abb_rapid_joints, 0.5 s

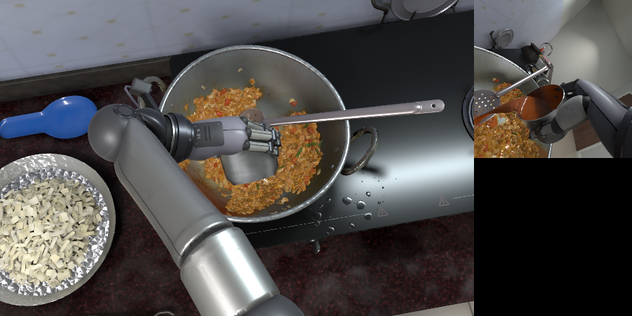R joints 141 32 -3 62 106 106 -58, 411 -522 323, -26 -28 -93, -70 -61 38, 79, tips 12 -7 104, 18 87 105, 3 82 105, -11 81 102. Torso joints 762. Camera 255 -291 1000, 21 -29 -93, -82 -58 -1
MoveAbsJ [140.9,31.6,-2.9,61.7,106.2,106.0,-58.5], vmax, fine, tool0;
g_MoveTo 79.0;
Set_thumb [12.4,-6.8,103.8];
Set_index [18.1,87.3,104.9];
Set_middle [3.2,82.2,105.4];
Set_ring [-10.8,80.9,102.3];
Set_torso [761.6];

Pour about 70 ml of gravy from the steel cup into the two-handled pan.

MoveAbsJ [137.3,30.4,-4.1,56.8,108.5,106.8,-64.2], vmax, fine, tool0;
g_MoveTo 63.9;
Set_thumb [12.6,25.2,104.8];
Set_index [17.9,74.3,108.0];
Set_middle [3.6,73.2,105.4];
Set_ring [-10.4,76.9,102.5];
